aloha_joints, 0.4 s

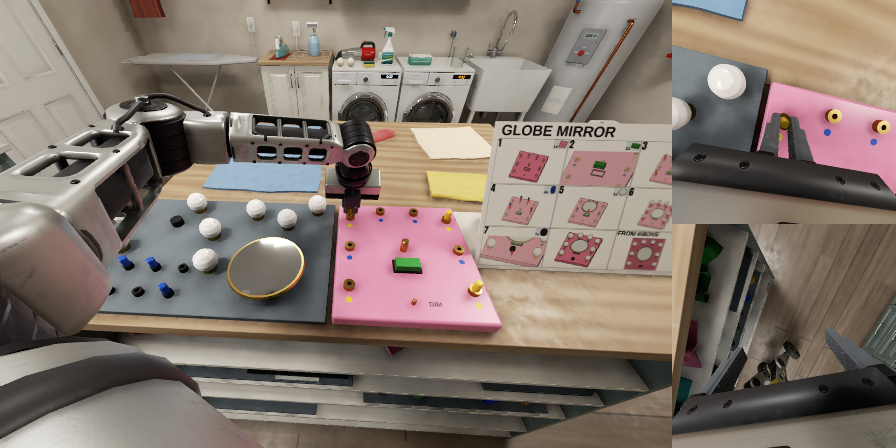R joints 124 110 -119 137 -103 95 -122, 273 -402 1016, 15 -8 -98, -50 -87 0, 110. L joints 85 41 -96 91 66 -77 79, 547 230 964, 31 15 -94, 43 -90 0, 12. Torso joints 472. Base. Head 28 43. Camera 113 39 1351, 65 34 -68, 47 -88 0
[1.492, 0.724, -1.671, 1.593, 1.157, -1.345, 1.386, 0.11, 2.170, 1.916, -2.077, 2.396, -1.805, 1.664, -2.122, 1.00, 0.472, 0.000, 0.000, 0.000, 0.489, 0.749]

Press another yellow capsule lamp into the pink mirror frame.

[1.461, 0.716, -1.678, 1.571, 1.136, -1.316, 1.385, 0.00, 2.170, 1.907, -2.081, 2.392, -1.804, 1.661, -2.117, 1.00, 0.472, 0.000, 0.000, 0.000, 0.489, 0.749]
